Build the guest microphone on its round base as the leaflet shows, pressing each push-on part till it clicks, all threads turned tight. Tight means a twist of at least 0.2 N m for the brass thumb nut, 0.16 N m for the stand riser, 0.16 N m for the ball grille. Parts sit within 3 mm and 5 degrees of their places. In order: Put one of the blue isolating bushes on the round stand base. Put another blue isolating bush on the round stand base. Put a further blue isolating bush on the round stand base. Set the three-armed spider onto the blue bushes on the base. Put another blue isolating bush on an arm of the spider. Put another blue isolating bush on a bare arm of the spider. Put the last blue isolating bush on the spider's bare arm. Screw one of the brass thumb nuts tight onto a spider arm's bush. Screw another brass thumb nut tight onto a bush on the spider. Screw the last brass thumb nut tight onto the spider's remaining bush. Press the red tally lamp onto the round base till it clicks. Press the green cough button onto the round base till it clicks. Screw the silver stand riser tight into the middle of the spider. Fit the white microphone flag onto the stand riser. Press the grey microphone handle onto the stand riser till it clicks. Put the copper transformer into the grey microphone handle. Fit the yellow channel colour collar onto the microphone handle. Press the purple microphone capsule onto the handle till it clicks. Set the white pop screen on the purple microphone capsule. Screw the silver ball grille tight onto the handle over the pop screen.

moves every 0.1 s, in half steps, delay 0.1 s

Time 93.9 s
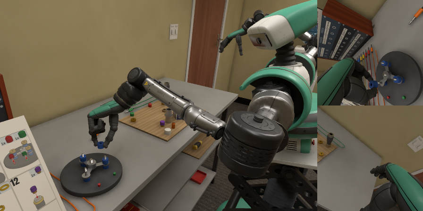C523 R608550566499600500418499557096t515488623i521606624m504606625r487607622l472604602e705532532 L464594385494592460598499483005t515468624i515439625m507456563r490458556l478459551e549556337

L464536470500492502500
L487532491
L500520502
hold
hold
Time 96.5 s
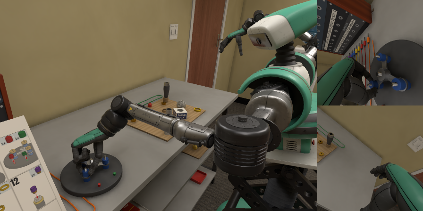C523 R608550566499600500418500557096t515488623i521606624m504606625r487607622l472604602e705532532 L456612378496591460599500490005t515468624i515439625m507456563r490458556l478459551e546558339

hold
Li502510497m500499500r500499499l500499500
Lt500494499i501504500m499500503
Lt500508502i499486503m499502518r500500501
Lt500526503i504469502m498483550r500501504l500500501
Lt499535501i504465500m498450558r500503505l501502505
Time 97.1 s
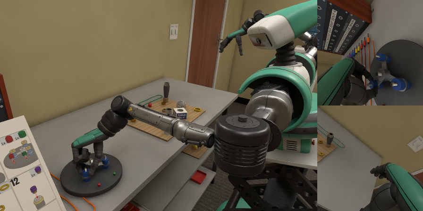C523 R608550566499600500418499557096t515488623i521606624m504606625r487607622l472604602e705532532 L456612378496591460599500490010t515471625i515432627m506458574r490457556l478458551e547558339

Lt500536497i507471497m500438541r500501504l501502507
Li506483496r500503504l500501504
Lr500502503l500500502
Li502496499m501492500r500501503l500500502
Lm501496500
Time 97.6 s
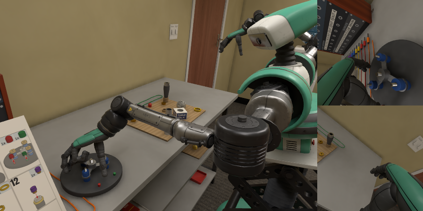C523 R608550566499600500418500557096t515488623i521606624m504606625r487607622l472604602e705532532 L456612378496591460599500490096t515511623i524395624m506397625r490461563l478460557e546558339

L500496500t500499500i500506501m501503500r500499503l501501502
L500484500t500493501i500513501m500510500r500499502
L500468502t500488501i500513501m500512500
L503448516t500485501i500511500m500512500
L508434538500502500500t500488500i500511500m500512500
